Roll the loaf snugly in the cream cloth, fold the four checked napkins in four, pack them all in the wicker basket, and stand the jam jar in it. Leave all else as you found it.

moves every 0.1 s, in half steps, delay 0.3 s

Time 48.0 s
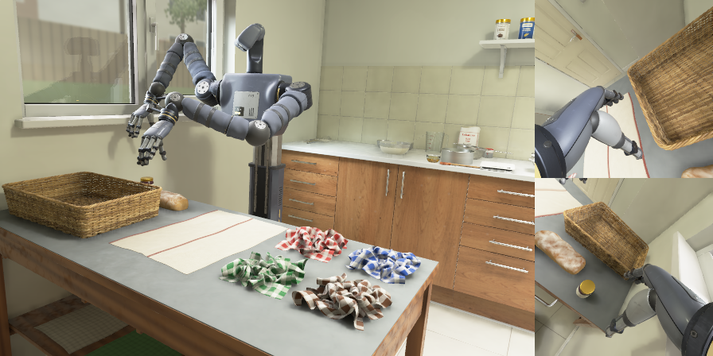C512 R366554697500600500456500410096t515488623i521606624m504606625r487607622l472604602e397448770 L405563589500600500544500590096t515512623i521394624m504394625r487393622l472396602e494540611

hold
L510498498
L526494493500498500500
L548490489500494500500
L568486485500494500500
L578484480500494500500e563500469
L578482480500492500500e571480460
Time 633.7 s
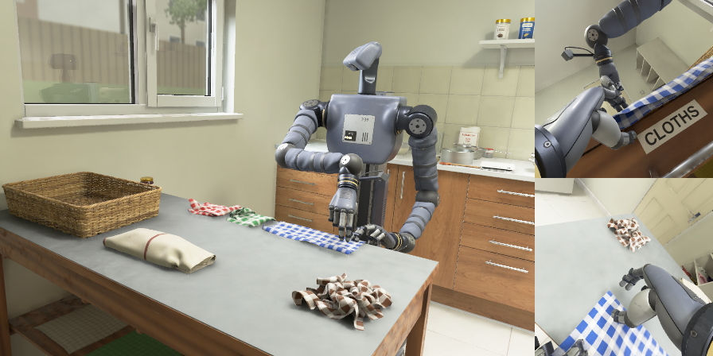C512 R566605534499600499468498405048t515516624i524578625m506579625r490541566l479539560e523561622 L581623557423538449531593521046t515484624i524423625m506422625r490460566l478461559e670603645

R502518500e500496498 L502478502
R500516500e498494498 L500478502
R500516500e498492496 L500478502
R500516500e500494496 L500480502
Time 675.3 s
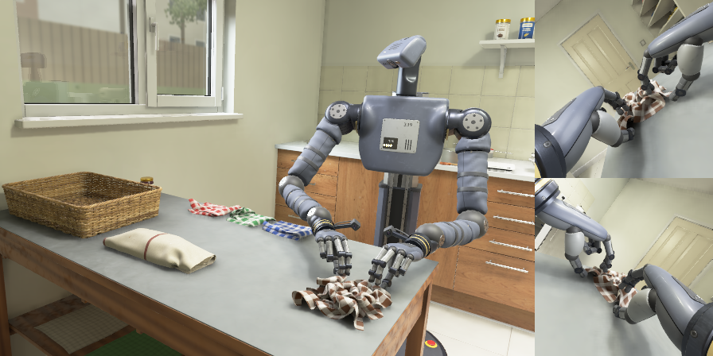C512 R553612480506574433507433426033t515523625i523571625m506572625r490540566l479539559e528588607 L574611468451574454554567551035t515478624i524428626m507429626r490460566l479461560e670600554

R502500484 L490500488
R502500484 L492500490t501499501
R500498486t500498500 L492500492
R498494490 L494498492
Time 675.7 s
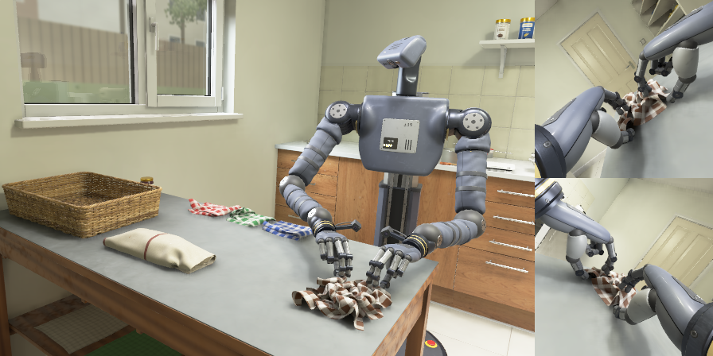C512 R553612477506574434507433426034t514522625i523571625m506572625r490540566l479539559e528588604 L572612466452574454554567551035t514479624i524428626m507429626r490460566l479461560e667600553

R496492494 L494496494
R498492496t501501499
R498494498t501502499 L498498500
Rt501502500
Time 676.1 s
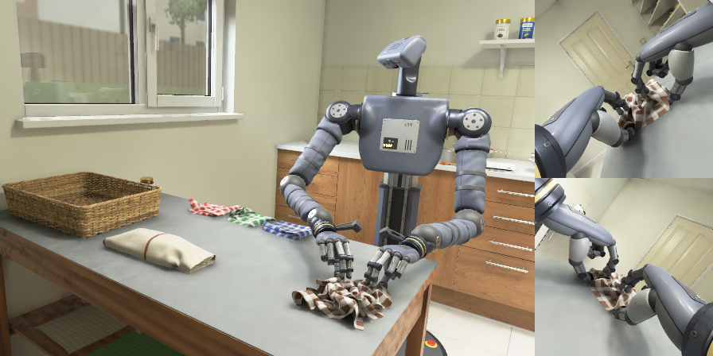C512 R553611474506575434507433426036t514521625i523571625m506572625r490540566l479539559e528586601 L570611464452575454554567551034t515478624i524428626m507429626r490460566l479461560e666599551

hold
hold
hold
hold
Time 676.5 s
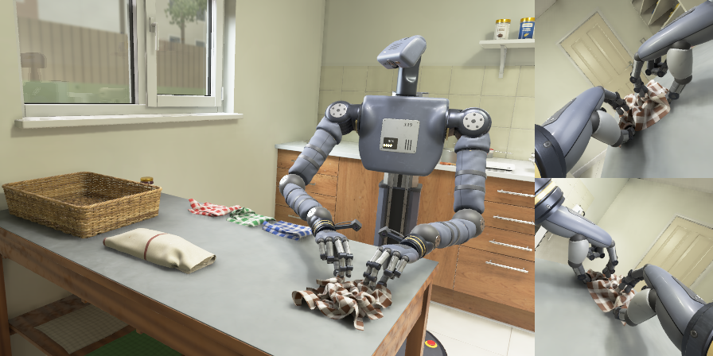C512 R552610474506574434507433426034t515522624i523571625m506572625r490540566l479539559e528586601 L569611464452574454554567551034t515478625i524428626m507429626r490460566l479461560e665598551

hold
R502498500
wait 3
L498500498
L498500496
L496500496
R500498498 L494502494
L494500496
R500498498 L496496496
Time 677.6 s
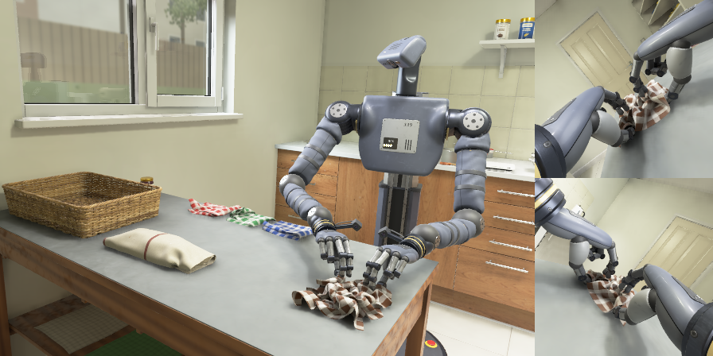C512 R552610474506574433507433426034t515523624i523571625m506572625r490540566l479539559e528586601 L569611463452574454554567551034t515478625i524428626m507429626r490460566l479461560e665598551

R500496500 L498494498
R500494500 L500492500
R498496500 L500492500
L500494500
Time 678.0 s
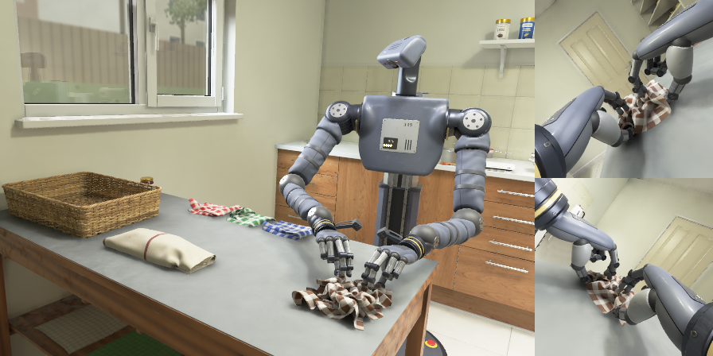C512 R552610473506574433507433426034t515523624i523571625m506572625r490540566l479539559e528586600 L568611462452574454554567551034t515478625i524428626m507429626r490460566l479461560e664598550

hold
hold
hold
hold
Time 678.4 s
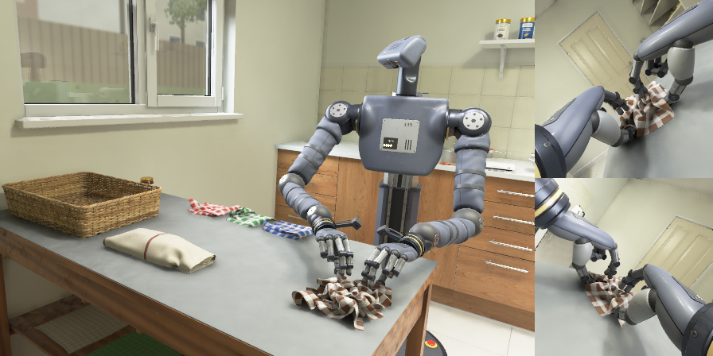C512 R552609473506574433507433426034t515523624i523571625m506572625r490540566l479539559e527585600 L568610462452574454554567551034t515478625i524428626m507429626r490460566l479461560e663597549

R500502500 L500502500
R502504500 L500504498500502500500
R502508502500502500500 L500508498
R502512502t500504500i500497500m500497500 L502508498t500496500i500506500m500505500
R502510500t500505500i500496500m500496500 L500508500t500495500m500506500
R502508500i500496500m500496500 L500506500t500495500
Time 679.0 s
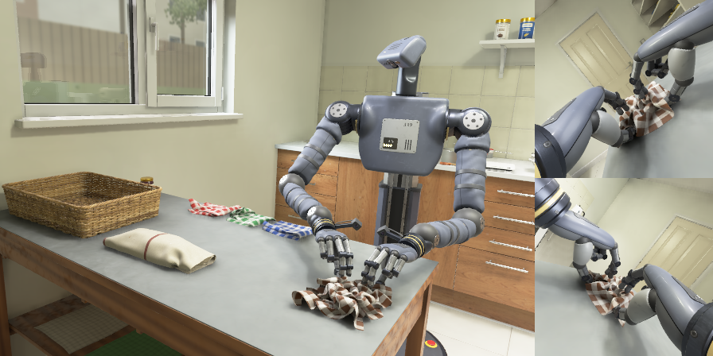C512 R552609473506574433507433426034t515523624i523571625m506572625r490540566l479539559e528585600 L568610462451574454554567551034t515478625i524428626m507429626r490460566l479461560e664597549

Rt499500500i500501500m500501500 L500504502t500492498i500505498m500504498r500500499l500500499
R500504502t500509498i500496499m500496499r500500499l500500499 L502504502t501487497i499508498m500506498r500500497l501500497
R500502504t502520494i499491498m500491497r500500497l500500498 L502502502t501490497i499506498
Rt503528489i499486496m499486495l501500497 L502502502t500496499i500502500r500500497l501499497
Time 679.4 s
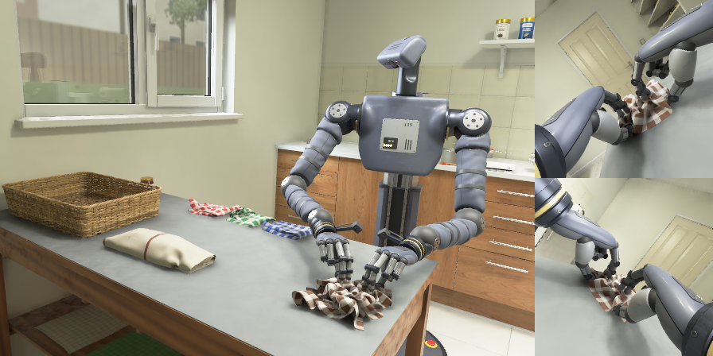C512 R553611473506574433507433426026t515527624i523568625m506568625r490540566l479539559e530587601 L568612462451574454554567551024t515473625i524434626m506434626r490460566l479461560e664597549

R500502502t502519492r500500497 L502502502t499501500r500500497l501500497
Rt500505499i500496500m500496500r500500497l501501497 Lt499504502m500499501r500500497l500500498
Rt500499501i500498500m500500501r500500497 Li500499501r500500497l500500498
Rt499497502i500499500r500500497l500500498 Lt500503502r500499499l500499499
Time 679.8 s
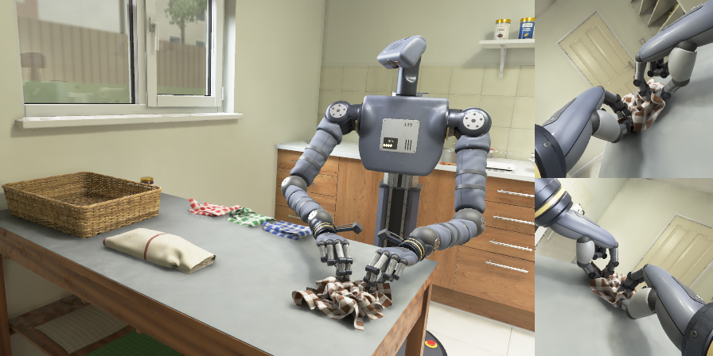C512 R553612474506574433506433426000t517545619i523559623m506560622r490540564l479539557e530587601 L568612462451574454554567551007t516462622i523441624m506440624r490460563l479461557e665597549

Rt499496502i500499500m500500501r500500497l500500498 Ll500499500
Rt499495502i500501501m501501501 Li500501500r500499502l500500502
Rt499495502r499501499l500501499 Lm500501500r500500502
Rm500501501r499502500l500501500 Lr500500502l500501502
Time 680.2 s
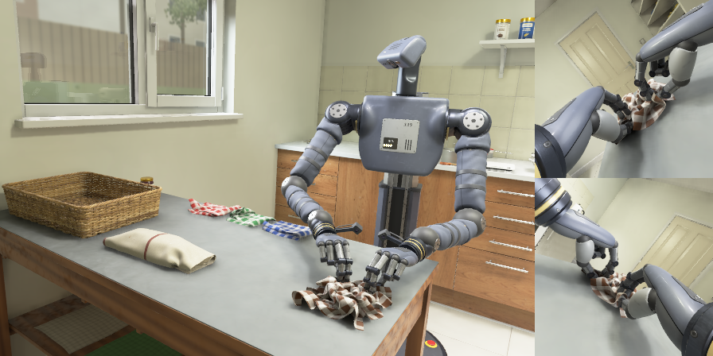C512 R553612474506574433506433426001t516543621i523559624m506559623r491540560l479539554e530587601 L568612462451574454554567551013t515467624i523439625m506439625r490459560l479460554e665597549

Rt500497501r500501501l500501502 Li500501500r500500502
Rr500500502l500500502 Ll500500502
Rt500503500i500498500m500498500r500500503l500499503 Lt500495498i500503499m500502499
Rt502516495i499492498m500492497r500500501l501499501 Lt501482494i499509497m499508497r500500499l501500500
Rt503528487i498486495m499486493r500501499l501500499 Lt503471487i498515495m499514494r500500497l501500498
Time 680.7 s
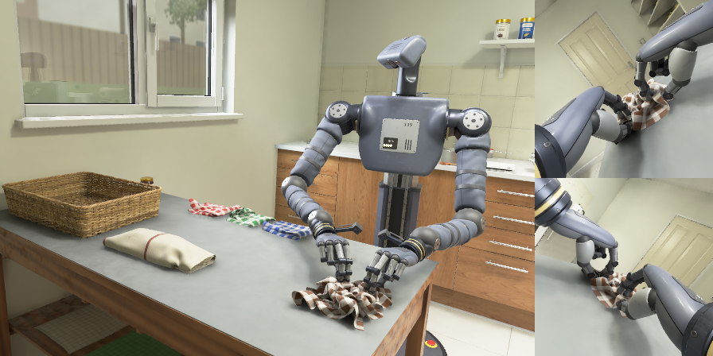C512 R553612474506574433506433426007t515537623i523560625m506560624r490541559l479540553e530587601 L568612462451574454554567551012t515467624i523440625m506440625r490459562l479461556e665597549

Rt504530483i497484493m499485492r500500497l501501498 Lt504470484i497515494m499515493
Rm499486493l500501498 Li497514494m499512494r500500497l500500498
Rt504526485r500501497l500500498 Lt504474486i497515493m499512494r499500497l500500498
Rm500486493l500501498 Ll500499498
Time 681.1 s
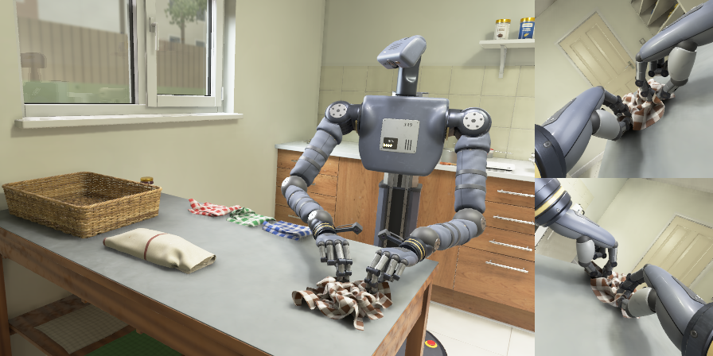C512 R553612474506574433506433426000t516542622i523557624m506557624r490541561l479540556e530587601 L568612462451574454554567551000t516457621i523445624m506445623r490459563l479461557e665597549

Rt505526485i498484493m501486493 Lt505474485i498516493m500512494r500499497l500499498
Rr499501498l500501499 Lt505474485i498517493l500499498
Lr500499498l500499498
Rm500485492 Lt504473485i500517493
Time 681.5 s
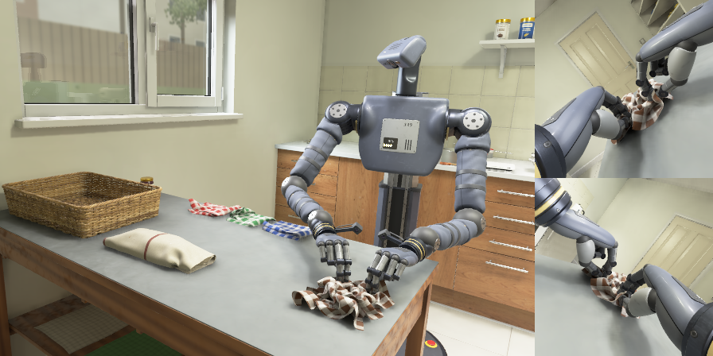C512 R553612474506574433506433426000t515546621i522556624m504556623r490542557l479541552e530587601 L568612462451574454554567551000t515454621i521445624m505448622r490459559l479460554e665597549

Li501517492m498512493r499499499l500499499
Rt504527485 Lt505472484
R500496502 L502496502t504472484m499513493
R500488506502500500500i499483493 L506488504500500498500t502472484
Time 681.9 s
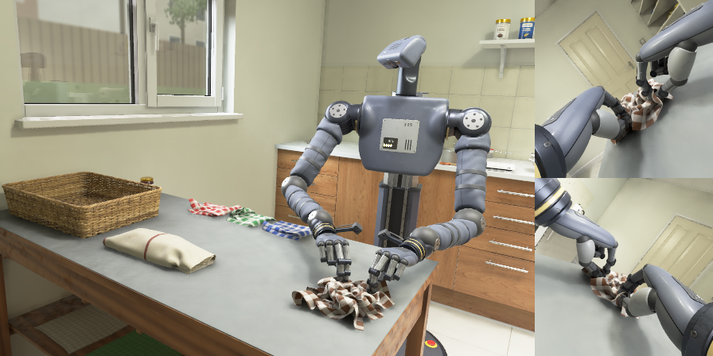C512 R553612474506574433506433426000t516546621i521556624m506556624r490543556l478542551e530587601 L568612462451574454554567551000t515455621i518447624m507449622r490458557l478459552e665597549

R500480512506500500500 L510480506502500496500i494516492
R502470516508500502500m496484491e464476503 L512470510506500494500
R500468520508502502500t501528484m496483491e462474505 L516468510506500494500t501472484i495518492
R499470524510504500500t501529484e466476509 L518470510506500494500i498520491
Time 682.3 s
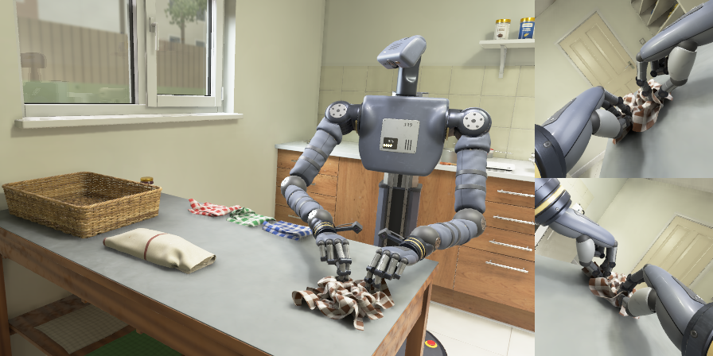C512 R553611474506575434506434426000t518546621i523556624m509556624r489543556l478542551e529587602 L569611463452575454555566551000t520454621i526448625m504454621r489457556l478458551e665598549

R497476528512504500500 L520474510508502492500e528490479
R497478530512504500500i493484493 L522476510508502492500e535486471
R495482530512504500500t502527484i493483493 L524480509508502492500
R493482530512506502500 L524482511508502492500i499521490
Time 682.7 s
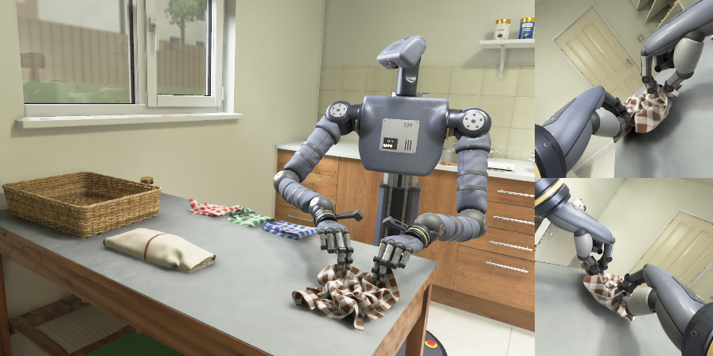C512 R553606478504578438506438422000t519546621i527555624m507554624r489543556l478542551e522582603 L572606464455578457557563553000t517453621i520444626m504454621r489457556l478458551e667598549

R491480530512506502500i494482492 L522480512508502492500
R493480530512506500500m501488494 L524482509508502490500t502473484
R495484526510504500500t502526484 L522484508508504492500t500473484
R494488520508504500500i497479491 L516488506506502494500i493520491m500504498
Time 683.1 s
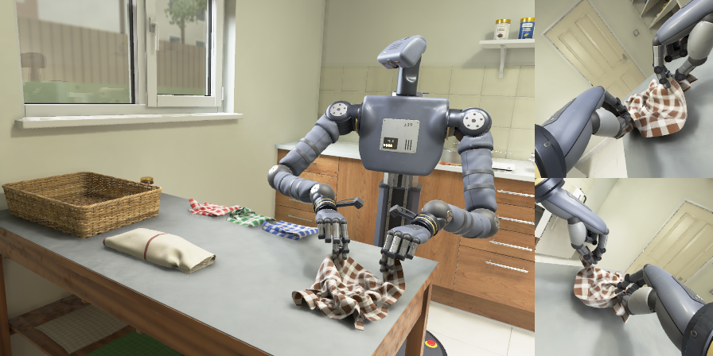C512 R551602485502583445503445417000t518548621i527555625m504550622r489543556l478542551e517578606 L577602467459583462561556556000t518453621i520444626m504454621r489457556l478458551e674596545

R498492514i498478490 L510492504504502496500
R498496506502500500500 Lt500474484
Lt500473484i493521490m500504498
hold
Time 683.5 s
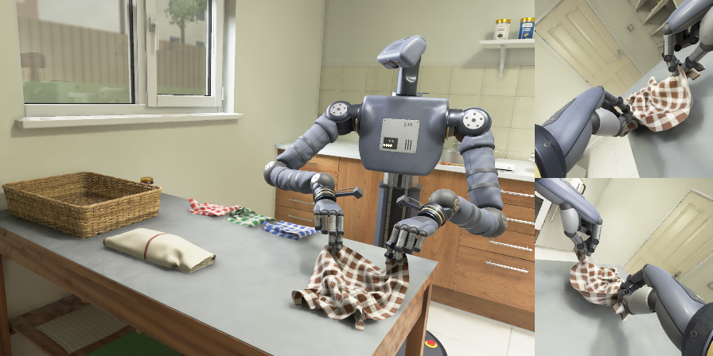C512 R550598491500588452500452412000t518549621i521558626m504549622r489543556l478542551e513575608 L582598469464588468566548558000t521451621i526445626m505459618r489457556l478458551e677594542

hold
hold
hold
R504500510502502500500 L504500510
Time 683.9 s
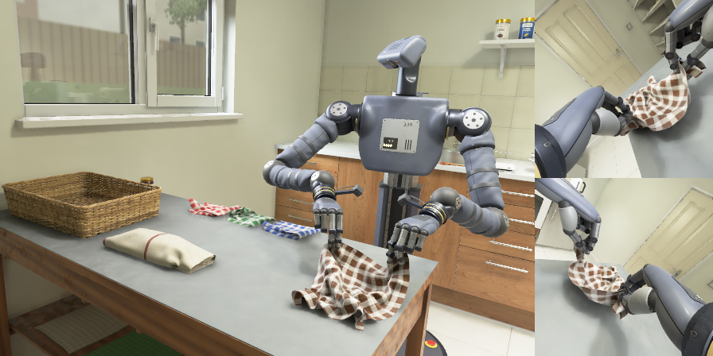C512 R549598492500588453499453412000t518549621i521559626m504549622r489543556l478542551e512575608 L583598469465588469567547558000t520451621i526445626m505459618r489457556l478458551e678594541

R507500524 L510500520502500498500
R509502538504502500500 L519502532504500496500
R511504548508502500500 L523502540504502494500
R513504550508504500500 L525504541506502494500
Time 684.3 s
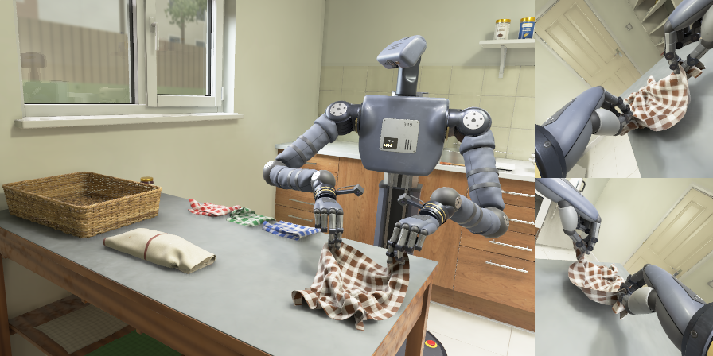C512 R550598493500588453499453412000t518549621i521559626m504549622r489543556l478542551e513575608 L583598470465588469567547558000t520450621i526445626m505460618r489457556l478458551e678594542

R513504550508504500500 L527504541506502494500
R513504550508504500500 L525504541506504494500
R513504552508502500500 L525504541504504494500
R515504552508502500500e491496524 L525504543506502494500
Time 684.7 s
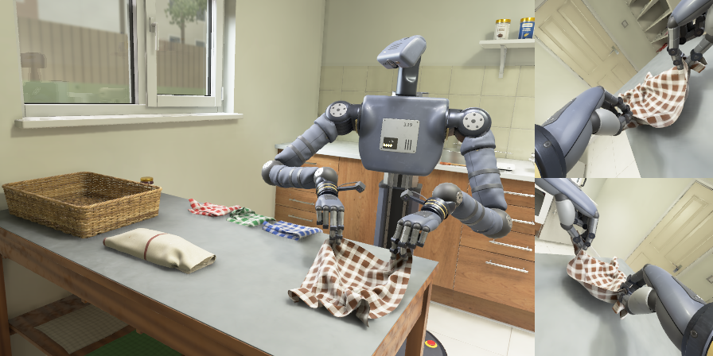C512 R552599504499591458497458409000t518549621i521559626m504549622r489543556l478542551e511576614 L588598479468591472569542559000t520450621i526445626m505460618r489457556l478458551e683596545

R513504552508504500500e490496522 L525504543506502494500
R513504550508504500500 L525504541506504494500
R513504550508504500500 L525504541504504494500
R513504550508502500500 L525504541504502494500
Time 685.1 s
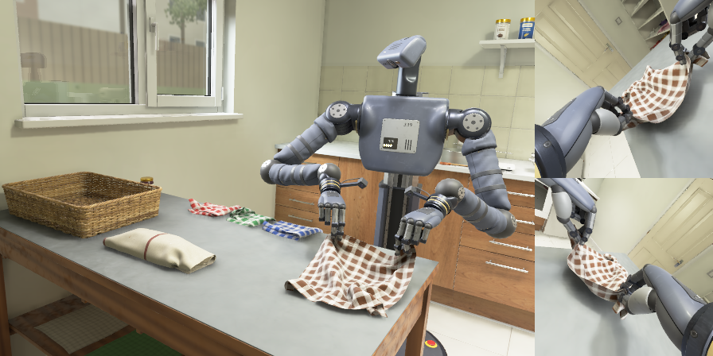C512 R555599515498593463495463407000t518549621i521559626m504549622r489543556l478542551e510576620 L594599488472593476572537559000t520450621i526444626m505460618r489457556l478458551e688597549

R513504552508502500500 L525504541506502494500
R513504552508504500500 L525502541506502494500
R513504550508504500500 L525504541506502494500
R513504550508504500500 L525504541506504494500
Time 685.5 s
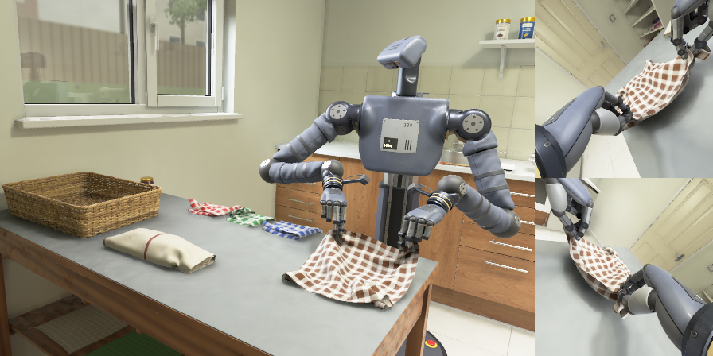C512 R558600526498595468492468406000t518549621i521559626m504549622r489543556l478542551e509576625 L600600498475595480575532558000t520450621i526444626m505460618r489457556l478458551e694597552

R513504550508502498500 L525504541506504494500
R513504550508502498500e496494520 L525504541504502494500
R513504550508504500500e496494518 L523504542504502494500
R509504540508502502500 L519504534504502494500
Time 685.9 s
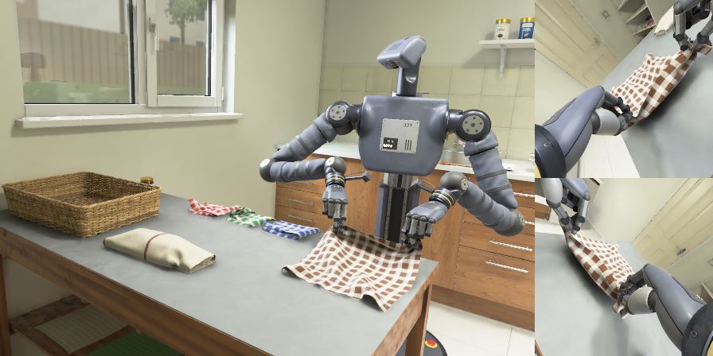C512 R560601536497596473489472404000t518549621i521559626m504549622r489543556l478542551e509577630 L604601506478596484577527558000t520450621i526444626m505460618r489457556l478458551e699597556

R507504528506502500500 L514502522504502496500
R502502516 L508502510i492522490
Rm500490493
R498500500
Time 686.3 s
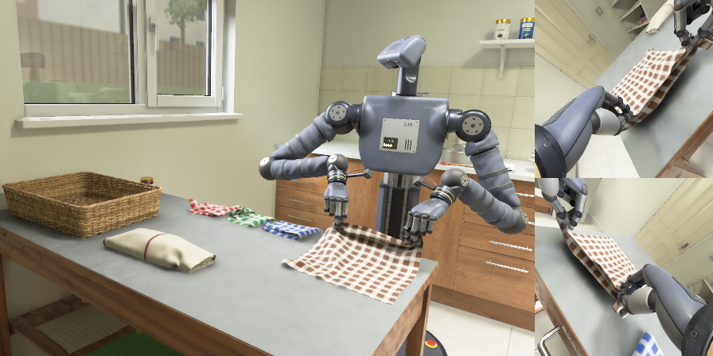C512 R563602547497598478488478403000t519549621i521559626m505548622r489543556l478542551e508576634 L610602515482598487579522557000t520449621i526444626m505461618r489457556l478458551e704597560

hold
hold
hold
hold
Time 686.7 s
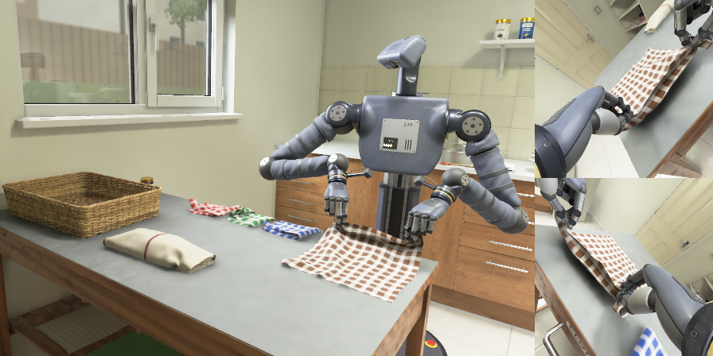C512 R564602548497598479487479403000t520549621i521559626m506549623r489543556l478542551e508576635 L610602516483598488579521557000t520449621i528444626m505461618r489457556l478458551e705597560

R498496500 L500496498
R498488500e500490500 L500490498e500490500
R498478498e500478500 L500480498e500478500
R500470498e500468500 L502470500e502468502
R500462500e500462500 L502462500e500462500
R498454500e498458498 L500454498e498458496
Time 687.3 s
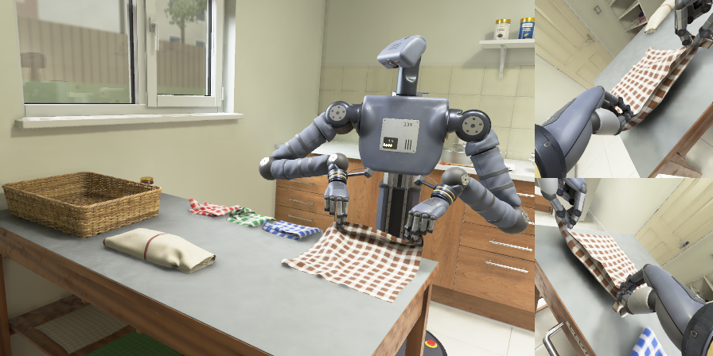C512 R564601548497598479487479403000t520549621i522559626m507549623r489543556l478542551e508575635 L610601516483598488579521557000t520449621i528444626m505461618r489457556l478458551e705596560

R498446500e498456494 L500446498e496458492
R498452498e498458496 L500452498e498458494
R498458498e500458498 L500460498e500460498
R498460500e500460500 L502462500e500460500
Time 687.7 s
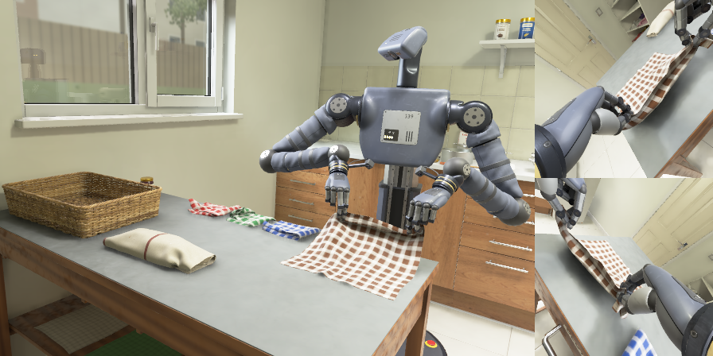C512 R564593548497598479487479403000t520549621i522559626m507549623r489543556l478542551e508568635 L610593516483598488579521557000t520449621i528444626m505461618r489457556l478458551e705588560

R498462500e500460500 L502462500e500460502
R498462500e500460500 L500460498e500460500
R498462498e500458500 L500460498e500460500
R498458498e500458498 L500460498e500458500
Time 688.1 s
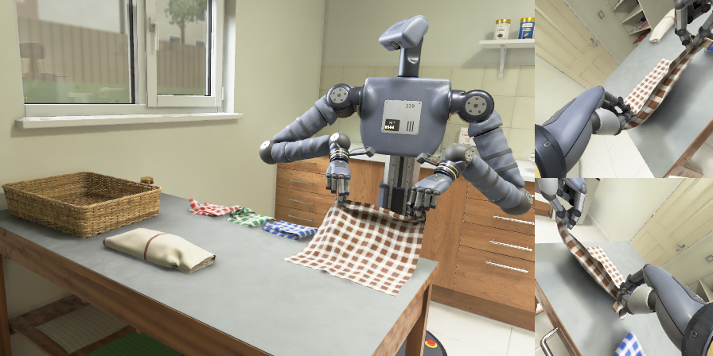C512 R564584548497598479487479403000t520549621i522559626m507549623r489543556l478542551e508559635 L610584516483598488579521557000t520449621i528444626m505461618r489457556l478458551e704579559

R498458498e500458500 L502460500e500458502
R500458500e500458500 L502458500e500458500
R500460500e500458500 L500460500e500458500
R498458500e500458500 L500458498e500458498
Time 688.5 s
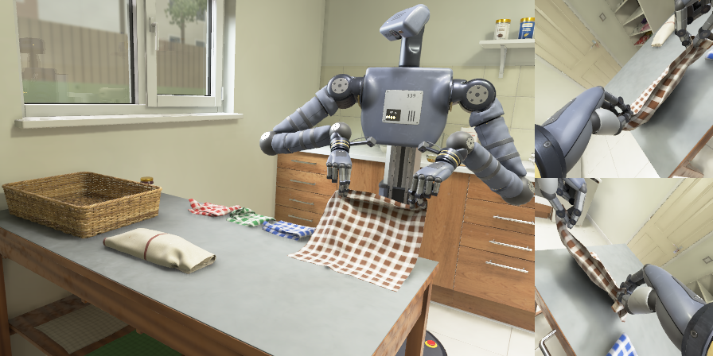C512 R564575548497598479487479403000t520549621i522559626m507549623r489543556l478542551e508550635 L610574516483598488579521557000t520449621i528445626m505461618r489457556l478458551e704571559

R498460498e500458500 L500460498e500458500
R498458498e500458500 L500460498e500458500
R498458500e500458500 L502460500e500458500
R500462500e500458500 L502462500e500460502
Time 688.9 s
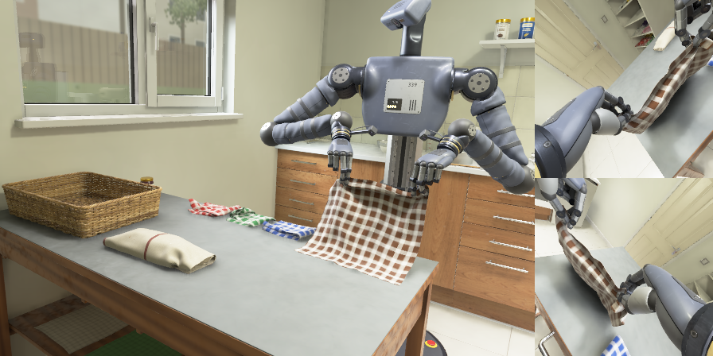C512 R564566548497598479487479403000t520549621i522559626m507549623r489543556l478542551e508541635 L610565516483598488579521557000t520449621i528445626m505461618r489457556l478458551e704562559

R500460500e500458500 L502460500e500460500
R498458500e500458500 L500460498e500458500
R498456500e500458500 L500458498e500458498
R498460500e500458500 L500460500e500458500
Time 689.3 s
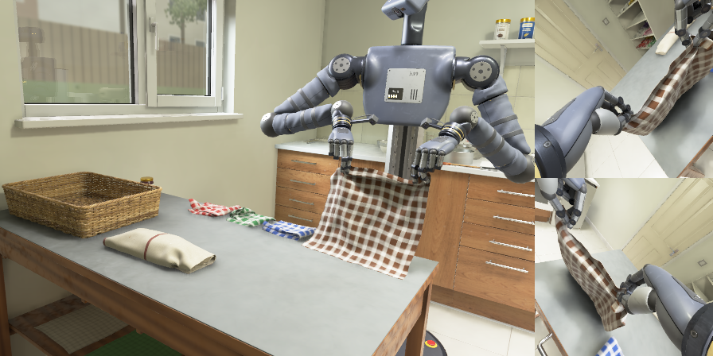C512 R564557548497598479487479403000t520549621i522559626m507549623r489543556l478542551e508532635 L610557516483598488579521557000t520449621i528445626m505461618r489457556l478458551e704553559

R498460498e500458500 L502460500e500458500
R498460500e500458500 L502462500e502458502
R500464500e500458502 L502466500e502460504
R500474500e500462504 L500474500e504462506
